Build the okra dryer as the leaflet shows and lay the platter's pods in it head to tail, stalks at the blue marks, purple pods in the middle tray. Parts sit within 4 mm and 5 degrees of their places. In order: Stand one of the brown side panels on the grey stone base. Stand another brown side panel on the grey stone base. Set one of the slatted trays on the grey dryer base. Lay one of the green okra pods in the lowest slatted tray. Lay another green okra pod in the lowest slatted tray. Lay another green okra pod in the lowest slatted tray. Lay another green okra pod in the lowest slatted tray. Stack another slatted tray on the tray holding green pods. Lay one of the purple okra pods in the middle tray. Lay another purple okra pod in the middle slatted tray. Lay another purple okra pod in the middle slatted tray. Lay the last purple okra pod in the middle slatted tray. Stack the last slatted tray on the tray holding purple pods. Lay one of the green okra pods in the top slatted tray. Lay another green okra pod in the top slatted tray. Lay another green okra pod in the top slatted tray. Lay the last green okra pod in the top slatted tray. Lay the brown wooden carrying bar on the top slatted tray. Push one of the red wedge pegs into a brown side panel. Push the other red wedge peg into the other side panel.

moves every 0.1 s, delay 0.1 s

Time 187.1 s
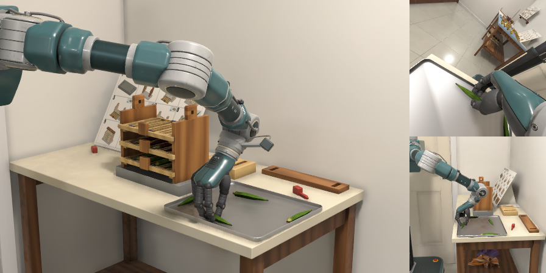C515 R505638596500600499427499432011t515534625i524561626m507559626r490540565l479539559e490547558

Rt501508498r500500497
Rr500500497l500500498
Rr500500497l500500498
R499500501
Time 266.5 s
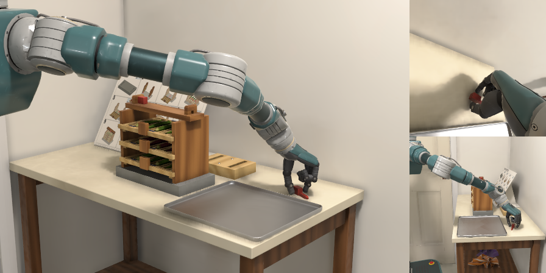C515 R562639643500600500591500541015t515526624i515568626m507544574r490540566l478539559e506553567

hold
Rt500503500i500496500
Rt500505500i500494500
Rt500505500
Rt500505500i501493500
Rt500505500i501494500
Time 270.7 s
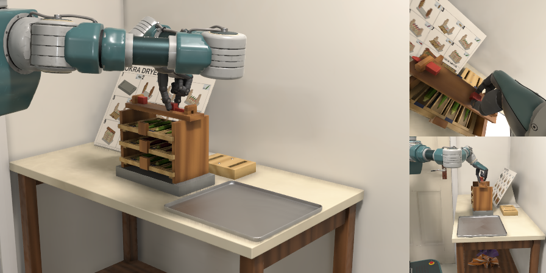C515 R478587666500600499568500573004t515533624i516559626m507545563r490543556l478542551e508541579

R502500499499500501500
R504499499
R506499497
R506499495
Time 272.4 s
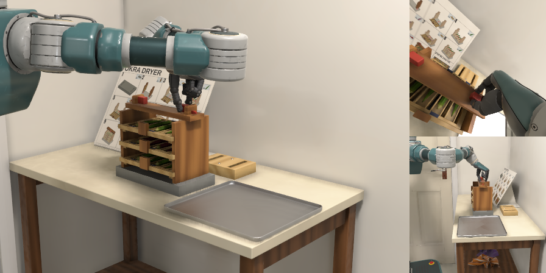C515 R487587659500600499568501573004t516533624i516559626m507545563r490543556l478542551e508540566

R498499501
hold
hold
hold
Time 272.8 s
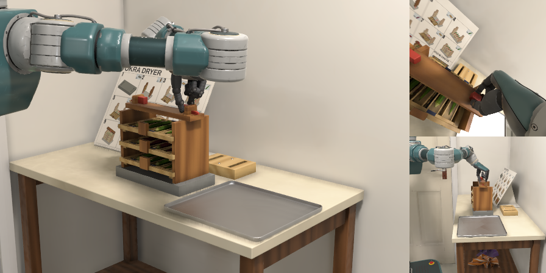C515 R487587658500600498568501573004t516533624i516559626m507545563r490543556l478542551e508540567

Rt501509497i501491497
Rt500503499i500497499
Rt500499500i500501500
Rt500499500i500501500
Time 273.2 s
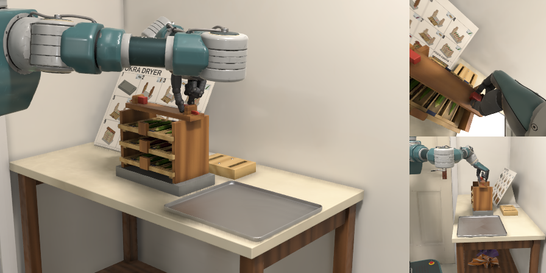C515 R488587658500600499568501573005t516532624i516559626m507545563r490543556l478542551e508540567

Rt500498500i500502500
hold
hold
Rt500501500i500501500m500500502r500499502l500499501
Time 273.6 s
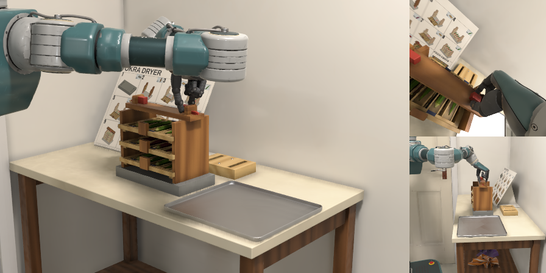C515 R488587658500600499568501573009t515530624i516561626m507545563r490543556l478542551e508540567

Rm500498506r500498506l501498505
Rm500499504r500499504l500499504
Rm499499506r500497504l500499503
Rt499498500i499502500m499500505r500498503l500500502
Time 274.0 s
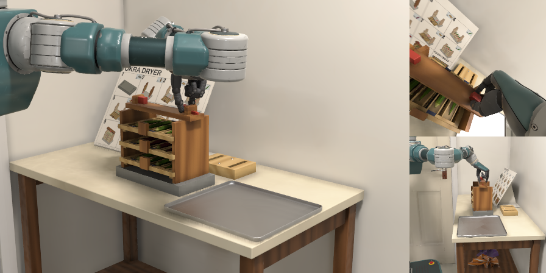C515 R487587658500600499568501573007t516531624i516562626m507544568r490541560l478540555e508540567

Rt499495500i499505500m500500505r500499503
Rr500500502l501500502
Rt500497500r500500502
Rl500500502
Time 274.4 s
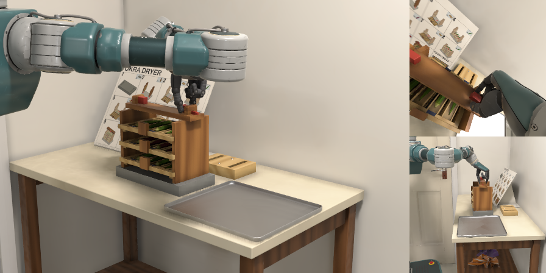C515 R487587658500600499568501573014t515526624i515567626m507544574r490539564l479539557e508540567

Rr500501502l500500502
hold
Rm500500501
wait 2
R495487502t500496500i500505500e500493505
R491473503t500490500i500510500
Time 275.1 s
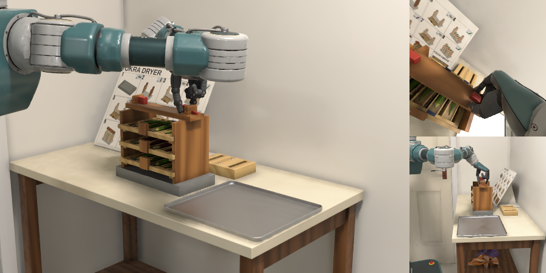C515 R487585659500600498568501573016t515525625i515568626m507544575r490540566l478539559e508540567

R486463497t500488500i500512500
R483461487
R483462477
R484466473
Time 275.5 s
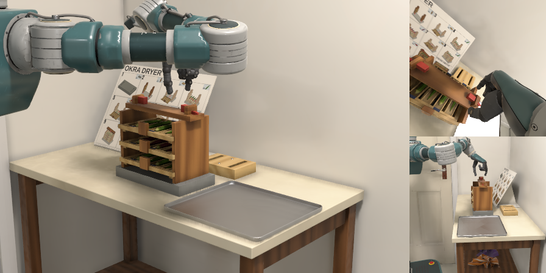C515 R481570655500600499568501573033t515514625i515580626m507544575r490540566l478539559e508535568

R486475476
R490483484
R494491492
hold
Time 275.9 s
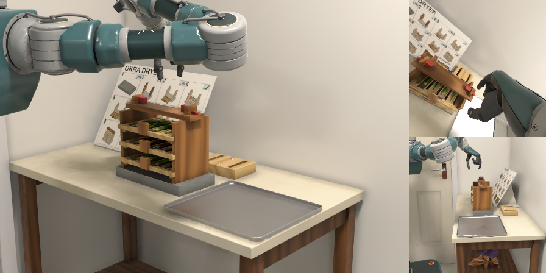C515 R478562647500600499568501573034t515513625i515580626m507544575r490540566l478539559e507532564

hold
hold
R507510508500502500500t500504500i500497500
R515522516500503500500t500510500i500491500
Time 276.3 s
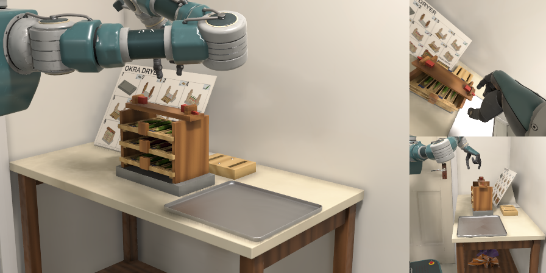C515 R478563648500600499569501572033t515514625i515580626m507544575r490540566l478539559e507533565

R520531523t500502500i500497500
R520533524500499499500t501506499i501495499m500500498r500500498l501500499e500509503
R514532518500498499500t500501500i500495500m499500500r499500500l501500500e501507499
R506529509501498499500t500504500i500494500r500500501
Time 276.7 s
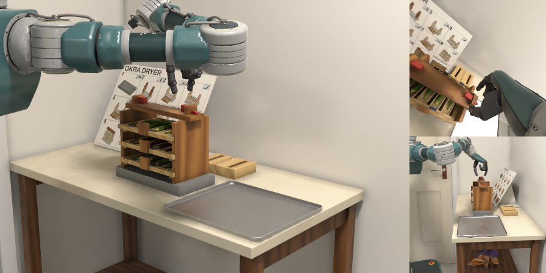C515 R487576657500600498569502572022t515521624i515572625m506544574r490540565l479539559e508537567

R501523503t500503500m500500501r500500501
R499516500t500504500
R498513500500500500500i500495499m500500499r500500499
R498512500t500503500i500494499m500500497r500500497l500500498
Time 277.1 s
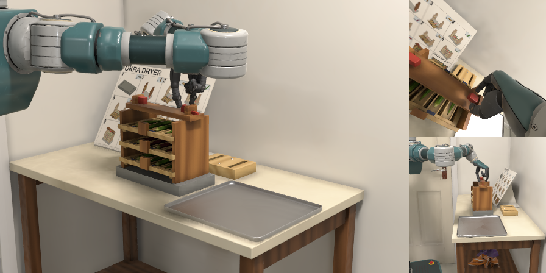C515 R487585658500600498568501573016t515524624i515568625m506544574r490540566l479539559e508539567

R499507500t500501500i500499500m500500501r500500501l500500501
R499502499i500503500m500500501r500500501
Rm500500502
hold
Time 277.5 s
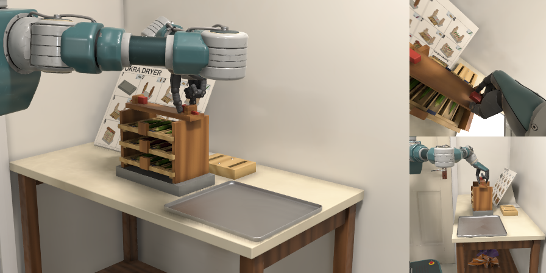C515 R487587658500600498568501573015t515526624i516567625m506544574r490540566l479539560e508540567

Rt500503500i500498500
Rt500505500i500497500
Rt500505500i500497500
Ri500497500
R498499500t499500500i499500500
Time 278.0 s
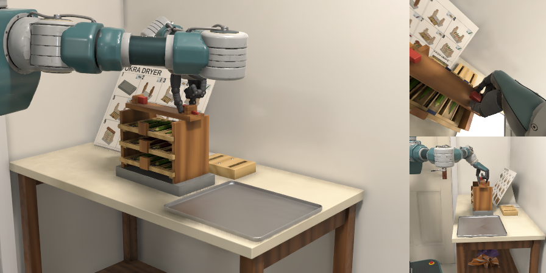C515 R487587658500600498568501573009t515530624i516565625m506544575r490540566l479539560e508540567

Rt500504499i500497499m500500498r500500498l500500498
Rt500501500i500499500m499500500r500501500l500499500
Rt500502500i500499500m499500500r500501500
Rt500502500i500498500m500500498r500500499l500500499
R499500500t500503499i500497499m501500497r500500497l501500497
Rt500503499m501500497
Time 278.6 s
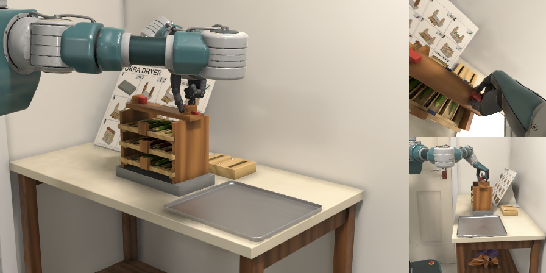C515 R487586658500600498568501573005t515533624i516563625m506544573r490541565l478539559e508540567

Rm500500497r500500497l501501498
Ri500498500r500501498
Ri500499500
Rt500501500m500500501r500500501l500499500
Rt500499500i500501500l500499501
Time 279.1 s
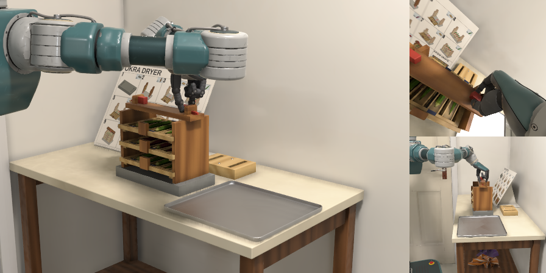C515 R487587658500600498568501573006t515532624i515563625m507544570r490541563l479539557e508540567

Rt500498500
Rt500498500i500502500
Rt500497500i500503500
Rt500496500m500500501r500500501l500500501
Rt500496500i500502500m500500502r500500502l500500502
Rt500497500i500502500m500500502
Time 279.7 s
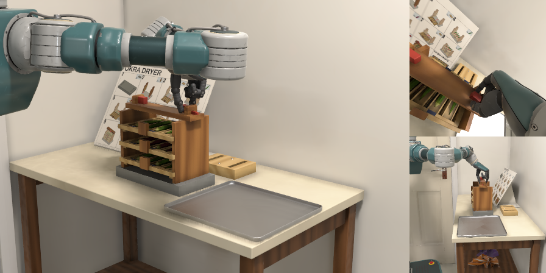C515 R487587658500600498568501573012t515528624i516566625m507544571r490541564l479539558e508540567

Rm500500502r500500502
Rm500500502l500500501
Rt500499500
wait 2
R495486502t500493500i499507500
R491473503t500487500i499513500
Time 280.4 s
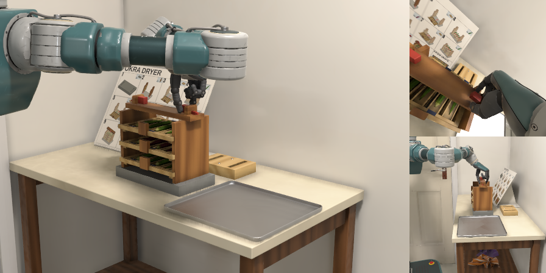C515 R487586658500600498568501573015t515526624i516567625m507544574r490541566l478539560e508539567

R486463497
R483461487
R482462477
R484466473
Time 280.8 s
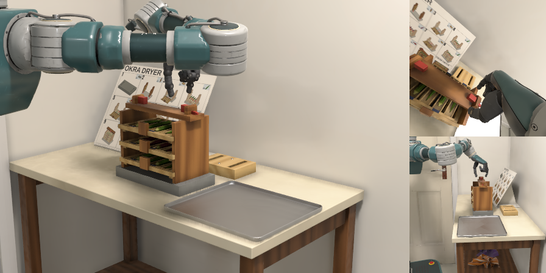C515 R482571656500600499568501573033t515514624i515580625m507544574r490541566l478539560e508535568

R487474476
R490482484
R494491492
hold
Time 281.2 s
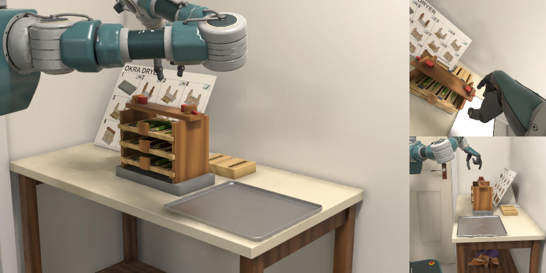C515 R477562647501600499568501573034t515513624i515580625m507544574r490541566l478539560e507533565

hold
hold
R506511508500501500500t500506500i500495500e500502498
R514522516500502500500t500512500i500489500e500505500
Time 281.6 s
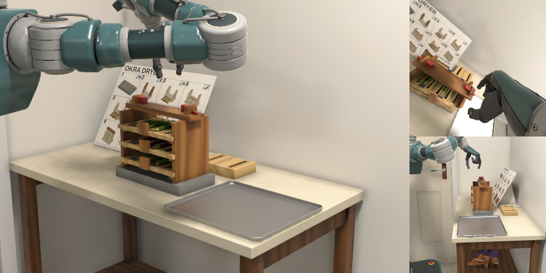C515 R478563648500600498569501573032t515514624i515579625m507544574r490541566l478539560e507533565

R519529523t500505501i500495501e501507502
R519530523501499500500t501504500i501497500m500500499r500500499l500500499e500510504
R513531517t500499500i500498500m499500500r500499500l501500500
R506531510501498500500t500504500i500495500
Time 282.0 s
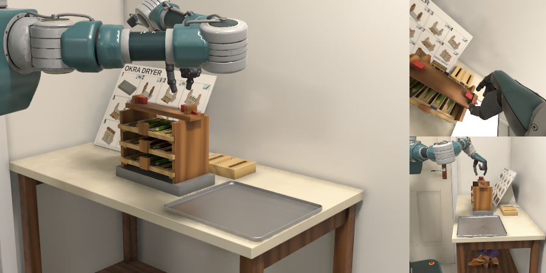C515 R486576657500600498569502573021t515522624i515572625m506544574r490540565l479539559e508536567

R501524504t500504500m500500501
R499518501t500502500i500498500
R499514500t500504499i500495499m500500498r500501498l500501498
R498513499t500501500i500498500m499500500r499500500l500501500
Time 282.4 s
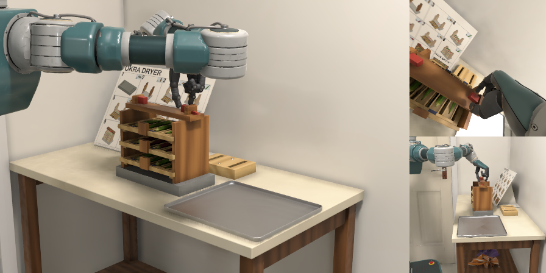C515 R487585658500600499568501574015t515525624i515568625m506544574r490540565l479539559e508539567

R499508499t500503499i500496499m500500499r500500499l500500499
Rt500499500i500501500m500500501r500500501l500500501
R499499500r500500501
Rm500500501l500500501
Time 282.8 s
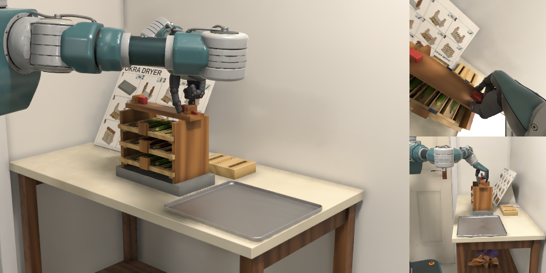C515 R487587658500600499568501573014t515526624i515567625m506543574r490540566l479539559e508540566

hold
R497499499
R496499498
R496499497
hold
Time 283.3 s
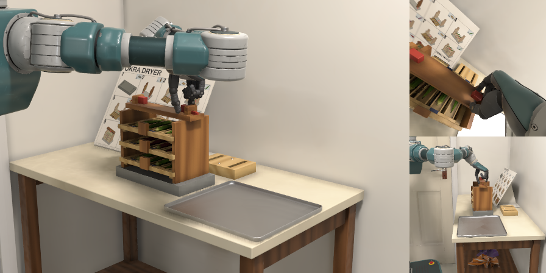C515 R486587657500600499568501573015t515526624i515567625m506543574r490540566l479539559e508540566

R498500498
hold
hold
hold
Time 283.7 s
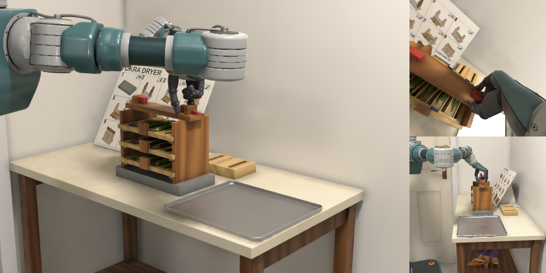C515 R486587657500600499568501573015t515526624i515567625m506543574r490540566l479539559e507540566

R500499502
R501499503
R501499502
hold
hold
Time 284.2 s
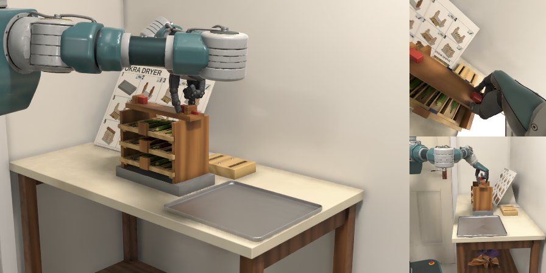C515 R487587658500600499568501574015t515526624i515567625m506543574r490540566l479539559e508540566

hold
R495487503t500494500i500507500
R491473504t500488500i500513500
R486463497
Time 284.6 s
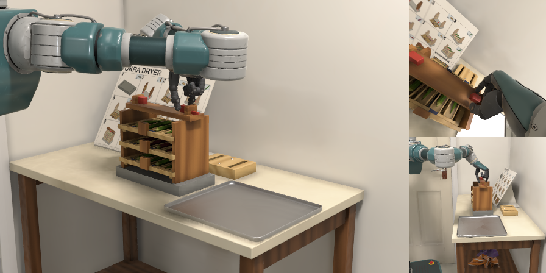C515 R485581659500600499568501573024t515520624i515574625m506543574r490540566l479539559e508539568

R483461486
R482462476
R484466473e498485486
R487474477
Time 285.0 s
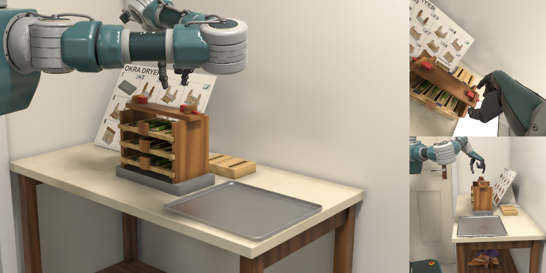C515 R479566651500600499568501573033t515514624i515580625m506543574r490540566l479539559e508534566

R490483484
R494492492
R497497497
hold
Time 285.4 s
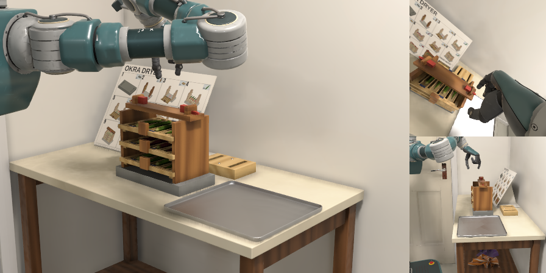C515 R477562647500600499568501573033t515514624i515580625m506543574r490540566l479539559e507532564

hold
hold
hold
hold
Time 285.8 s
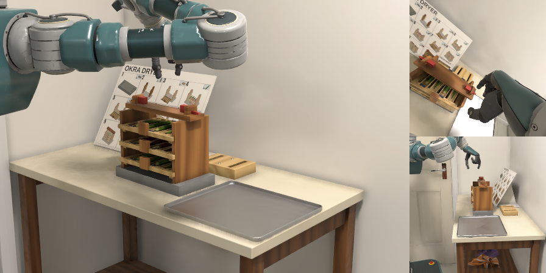C515 R477562647500600499568501573033t515514624i515580625m506543574r490540566l479539559e507532564

hold
hold
hold
hold
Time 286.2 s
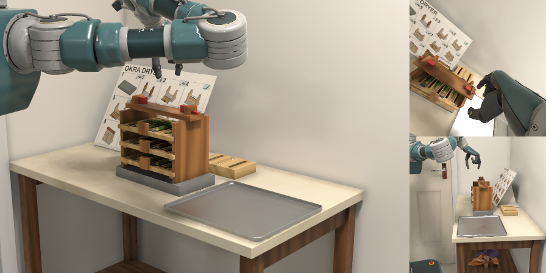C515 R477562647500600499568501573033t515514624i515580625m506543574r490540566l479539559e507532564

done
